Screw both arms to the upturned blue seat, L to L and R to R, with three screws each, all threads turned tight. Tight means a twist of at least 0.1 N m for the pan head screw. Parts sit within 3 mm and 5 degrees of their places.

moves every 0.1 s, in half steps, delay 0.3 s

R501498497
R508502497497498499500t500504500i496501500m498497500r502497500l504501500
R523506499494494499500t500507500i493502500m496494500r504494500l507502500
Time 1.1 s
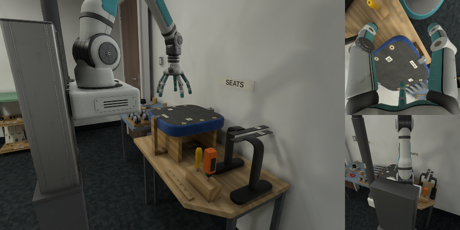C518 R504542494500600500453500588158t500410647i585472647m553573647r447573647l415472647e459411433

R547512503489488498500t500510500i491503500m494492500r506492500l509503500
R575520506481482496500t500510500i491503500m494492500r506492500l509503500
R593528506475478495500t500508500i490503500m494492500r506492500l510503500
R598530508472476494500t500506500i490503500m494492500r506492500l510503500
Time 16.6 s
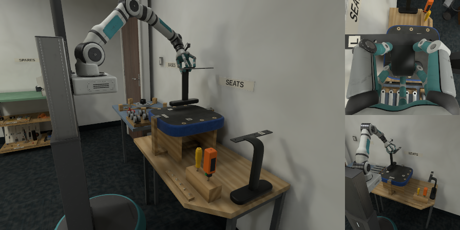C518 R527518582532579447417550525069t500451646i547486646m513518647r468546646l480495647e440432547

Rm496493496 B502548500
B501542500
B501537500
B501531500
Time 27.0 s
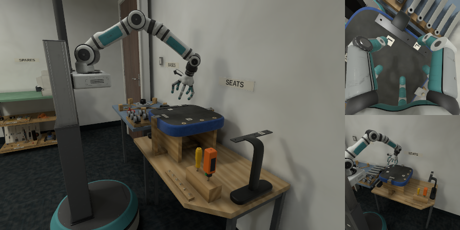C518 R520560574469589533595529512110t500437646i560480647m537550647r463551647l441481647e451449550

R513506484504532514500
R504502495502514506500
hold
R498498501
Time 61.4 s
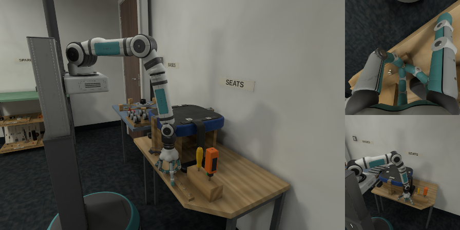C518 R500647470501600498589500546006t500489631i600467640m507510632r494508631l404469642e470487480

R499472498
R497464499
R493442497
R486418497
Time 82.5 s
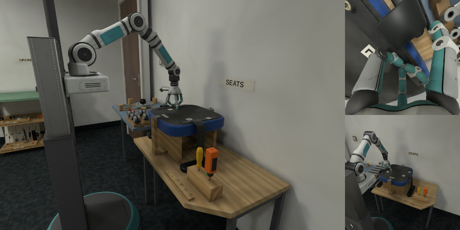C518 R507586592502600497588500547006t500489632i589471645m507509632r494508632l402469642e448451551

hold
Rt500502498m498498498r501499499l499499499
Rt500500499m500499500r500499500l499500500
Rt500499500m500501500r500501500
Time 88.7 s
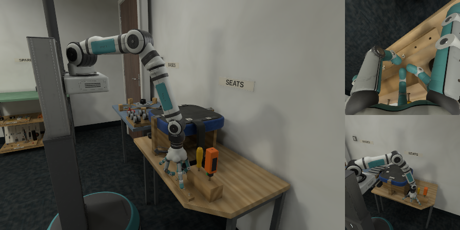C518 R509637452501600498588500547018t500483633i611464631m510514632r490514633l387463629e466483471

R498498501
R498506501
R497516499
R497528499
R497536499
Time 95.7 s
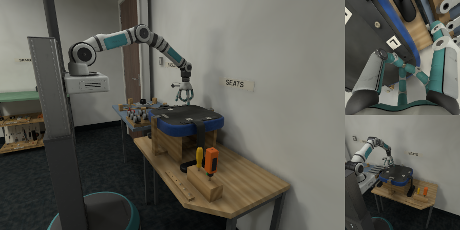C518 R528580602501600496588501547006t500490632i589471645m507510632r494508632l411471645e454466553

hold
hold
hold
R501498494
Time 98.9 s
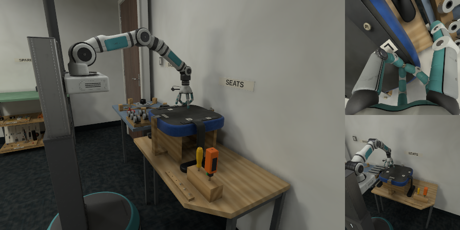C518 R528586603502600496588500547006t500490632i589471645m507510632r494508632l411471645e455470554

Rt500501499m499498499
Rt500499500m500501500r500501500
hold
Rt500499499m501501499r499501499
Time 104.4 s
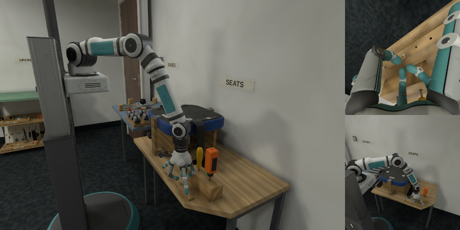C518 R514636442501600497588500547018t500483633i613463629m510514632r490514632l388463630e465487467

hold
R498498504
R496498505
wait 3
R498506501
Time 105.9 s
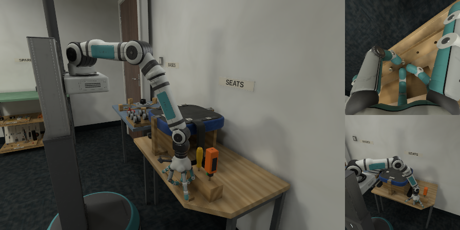C518 R513645443501600498588500547018t500483633i613463629m510514632r490514632l388463630e466495467

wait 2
Rt500502500m499499500r501499500
Rt500505500m497496500r503496500
hold
Rt500505500m497496500r503496500
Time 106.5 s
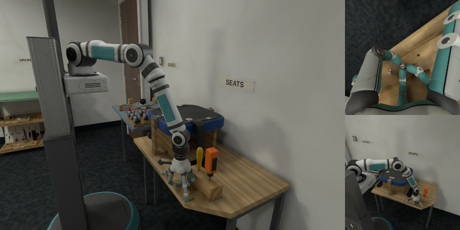C518 R514647443501600497588500547018t500483633i613463629m510513632r490514632l388463630e466497467

Rt500505500m497496500r503496500
Rt500499500m500501500r503496500
Rt500501498m499499498r501498498
Rt500504496i498501502m498497496r501498496l504501503
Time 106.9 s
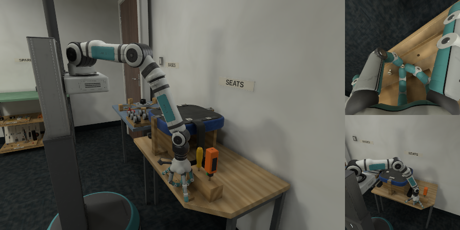C518 R514647443501600497588500547008t500488633i613463629m507510633r493510633l388463630e466496467

Rt500506495i494502505m497496496r502497496l506502505
Rt500504498i493503506m498497499r501499499l506502505
Ri494502505l506502505
Ri494502505l506502505
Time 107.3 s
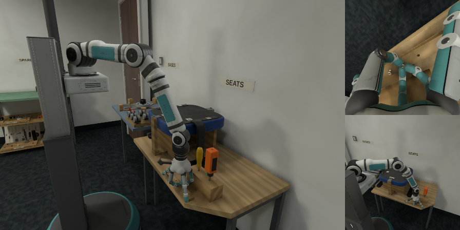C518 R513647443501600497588500547007t500489632i612464630m507510632r493509632l390464631e466497467

Ri494502505m498497498r502498498l506502504
Ri494502504l506502504
R498494501t500504497i497501502l506502504
R498488501i498500501l506502504
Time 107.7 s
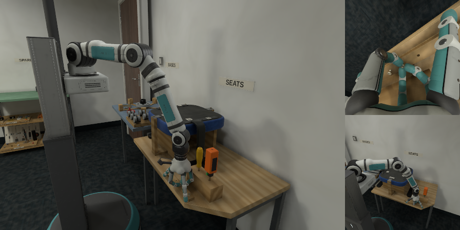C518 R514647443501600497588500547007t500489632i603467638m507510632r493509632l398467638e466496467

R499484498i497501502m498497497l507502504
R499480498i496501502l506502503
R499470498r503498498
R497458499503500501500i497501501l503502502
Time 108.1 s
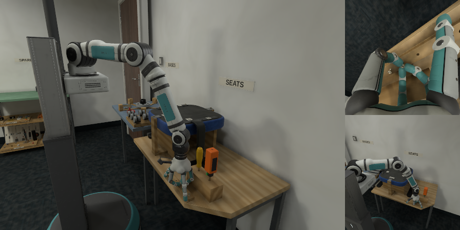C518 R514645443501600497588500547007t500489632i599468640m507510632r493509632l404469642e466496467

R491434497504500502500i497501502m497496497l502501501
R487408494507500503500t500504497i496501502
R487382494507500503500i496501502
R488368496505500504500i498501501
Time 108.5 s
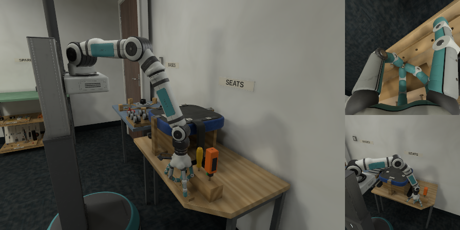C518 R513638443501600498588500547007t500489632i594469643m507510632r494509632l410471645e465490467

R491360497i498501501r503497497
R494360499
R499362506
R505370511
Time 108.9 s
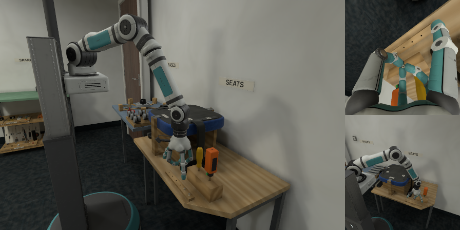C518 R511610442499600502588500547007t500489632i591471645m507510632r494509632l411471645e459464468

R516392528
R529416548
R545446573
R560470592
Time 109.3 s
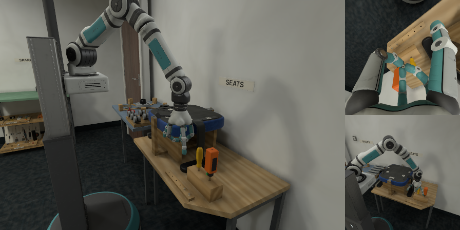C518 R512583444499600502588500547007t500489632i590471645m507510632r494509632l411471645e451445474

R570488607
R574496614502500499500
R574500614
R574500614
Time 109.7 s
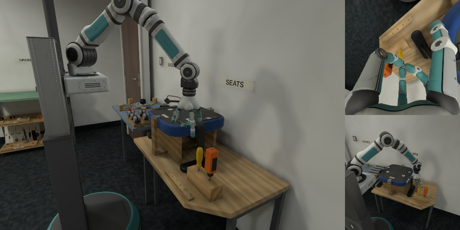C518 R523575460498600502588501547007t500489632i590471645m507510632r494509632l411471645e452443481

R573500615
R573500615
R574500614
R574500614
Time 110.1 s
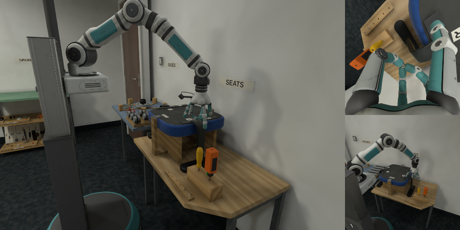C518 R540576484498600502588501547007t500489632i590471645m507510632r494509632l411471645e460449493

R573500612r503498498
R569502606
R554510587
R542516564
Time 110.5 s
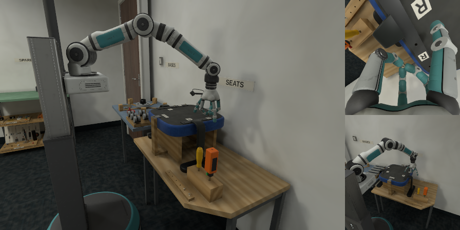C518 R556576509498600502588501547007t500489632i590471645m507510632r494509632l411471645e467461505

R525522539
R512524518
R503514505
R498504501
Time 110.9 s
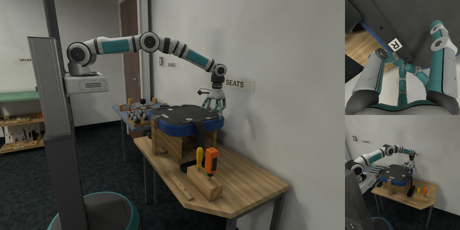C518 R568579526498600502588501547007t500489632i590471645m507510632r494509632l411471645e473480514

R497498499
hold
Rm497495496
hold
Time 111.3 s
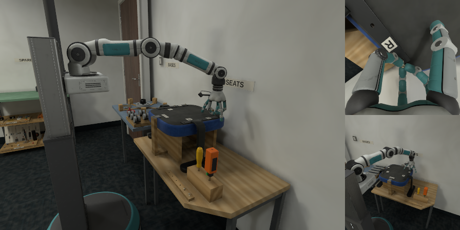C518 R569582527499600503588500547007t500489632i590471645m507510632r494509632l411471645e473487515

hold
R496496498
hold
hold
R497498499
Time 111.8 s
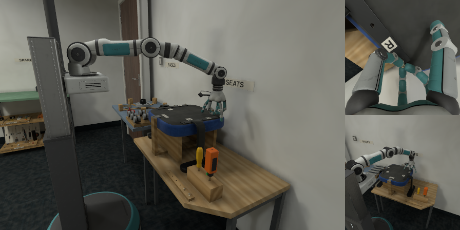C518 R569582527499600503588500547007t500489632i590471645m507510632r494509632l411471645e473487515

hold
R497500499
R496504498
R494506499
R496506501
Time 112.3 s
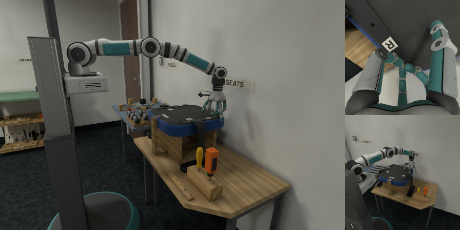C518 R569582527499600503588500547007t500489632i590471645m507510632r494509632l411471645e473486515

R497506499
R499504498
R499502498
R497500499m496495495r503499498
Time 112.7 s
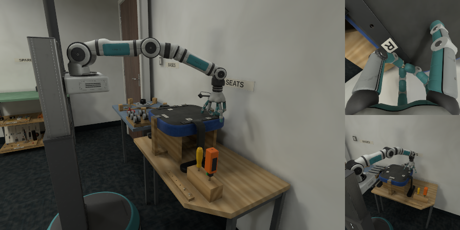C518 R569584527499600503588500547007t500489632i590471645m507510632r494509632l411471645e473487515

R497500499
hold
hold
hold
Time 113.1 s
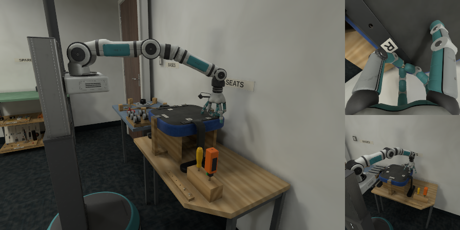C518 R569584527499600503588500547007t500489632i590471645m507510632r494509632l411471645e474488515

R496498501
R494500502
hold
R497502499
R497504499
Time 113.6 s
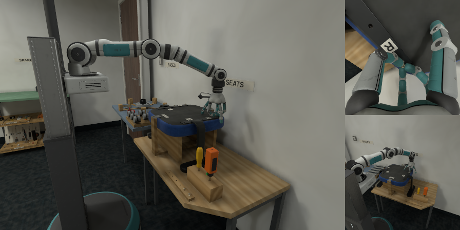C518 R569585527499600503588500547007t500489632i590471645m507510632r494509632l411471645e473488515

hold
R497500499
hold
hold
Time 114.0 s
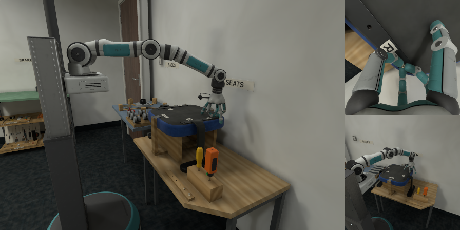C518 R569585527499600503588500547007t500489632i590471645m507510632r494509632l411471645e474489515

Rt500503498m496496497r502500499
Rt500501499m499499499r501500500
Rt500499500m501500500r500501500
Rm501500500
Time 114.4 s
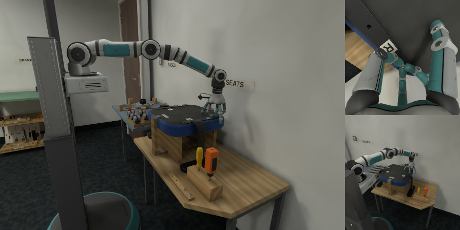C518 R569586527498600503588500547007t500489632i590471645m507510632r494509632l411471645e474489515

Rt500499500m501501500r499501500
hold
Rt500497499m502503499r498502499
Rt500496499r498503499
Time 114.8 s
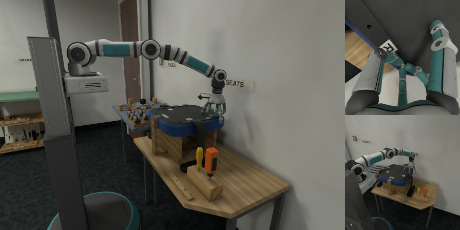C518 R569586527498600503588500547010t500488632i590471645m508511632r493510632l411471645e474489515

Rt500497500r498502500
hold
hold
hold
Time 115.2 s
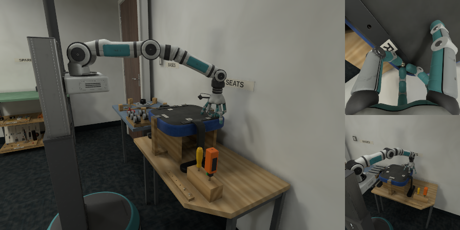C518 R569586527498600503588500547017t500484632i590471645m510513631r491513632l411471645e474489515

R498484501
R497470499
R492456491i506498497r500501500l494498497
R483454478t500499500i513496492m500500501r499501500l487496492
R472466454i516494489l487496492
R459484429i515495489r499501501l487496491
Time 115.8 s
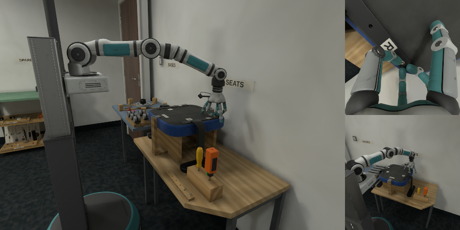C518 R568582527499600503588500547017t500484632i590471645m510513632r491513632l411471645e473484515

R448494405497500499500l490497493
R438494390i507498494l492497494
R432496382l494498495
R432496382497500499500
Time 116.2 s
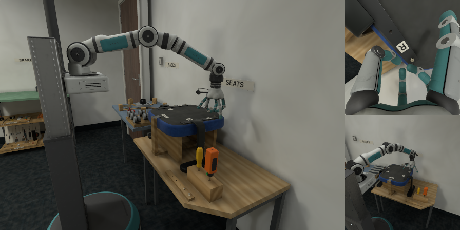C518 R563577518499600503588500547018t500483632i605466635m511514632r490514632l397467637e471472511

R432498382
R433496383
R433496383497500499500
R432496384i501500500
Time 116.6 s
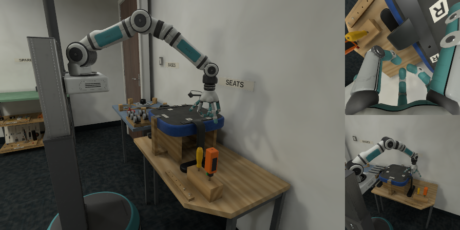C518 R550576493500600501588500547019t500483632i612464630m510514632r490514633l389464630e465457499

R431496383497500499500
R433496383
R435502385497502499500
R436510391
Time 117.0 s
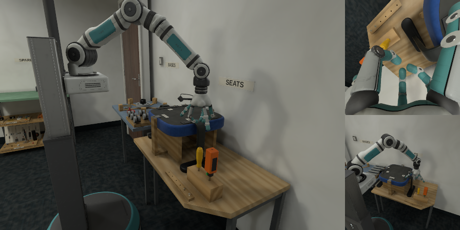C518 R534576465501600500588499547019t500483632i613464629m510514632r490514633l388464630e457447484

R447528411497500499500
R458550432
R473580455
R484602472
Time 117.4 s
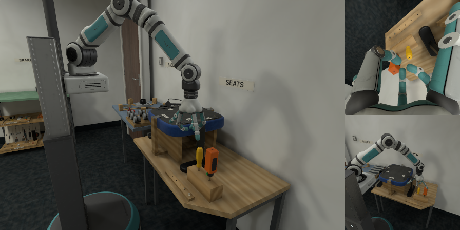C518 R520577441501600499589499546019t500483632i613464629m510514632r490514633l388464630e451446473

R491620489
R496626498
R502624503
R506618506
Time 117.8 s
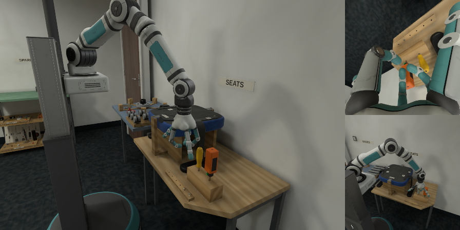C518 R515596432501600499588500547019t500483632i613464629m510514632r490514633l388464630e456460466

R508606509
R510592508
R509566506
R505542504
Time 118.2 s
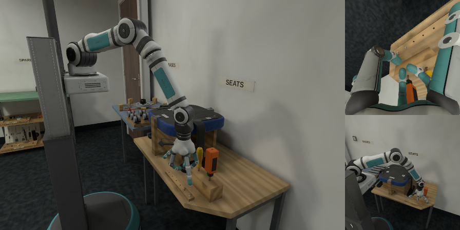C518 R516623433501600499588500547019t500483632i613464629m510514632r490514633l388464630e462481464

R502518503
hold
hold
hold
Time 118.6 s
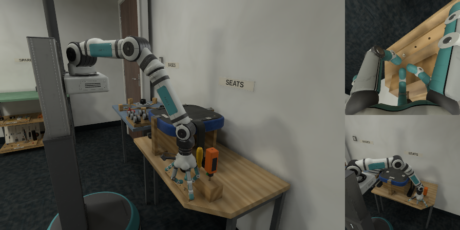C518 R518635434501600498588500547019t500483632i613464629m510514632r490514633l388464630e464491464

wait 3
R498496501
hold
hold
R498498501
hold
R498502501
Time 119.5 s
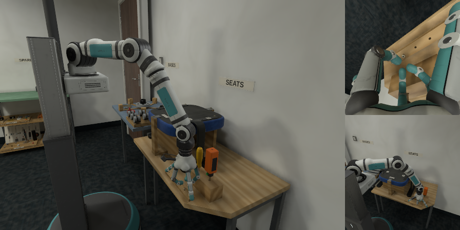C518 R518636434501600498588500547019t500483632i613464629m510514632r490514633l388464630e464492464

R498510501
R498522501
R498534501
R498534501
R497526502
R497518499
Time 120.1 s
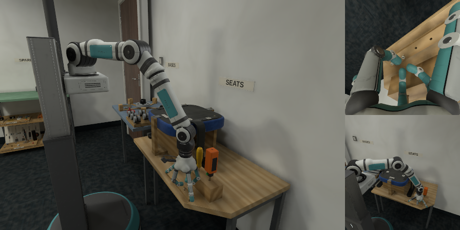C518 R518640434501600498588500547019t500483632i613464629m510514632r490514633l388464630e464497464

R497514499
R498508501
hold
R498498501m500501500
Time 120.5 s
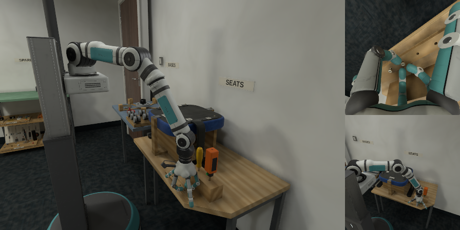C518 R518645434501600498588500547019t500483632i613464629m510514632r490514633l388464630e464501464

hold
Rt500503500m498498500r502497500
Rt500504501m497497501r503496500
Rt500504501m497496501r503496500
Rt500505500m497496500r503496500
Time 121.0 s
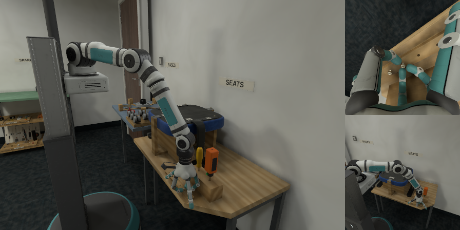C518 R518647434501600498588500547019t500483632i613464629m510514632r490514633l388464630e464502464

Rt500505500m497496500r503496500
Rt500500499m500499500r503496500
Rt500502498m499498498r501499498
Rt500504496i498500502m497497496r502498496l503501503
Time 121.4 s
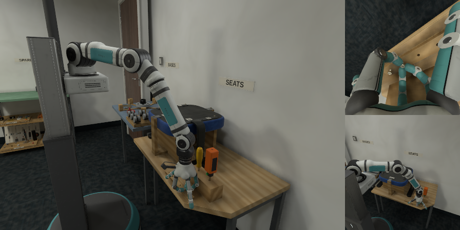C518 R518646434501600498588500547008t500488633i613464629m507510633r493509633l388464630e464502464

Rt500507496i494502505m496496496r502497496l506502505
Rt500506496i494502505l506502505
Ri494502505m497496497l506502505
Ri494502505l506502505
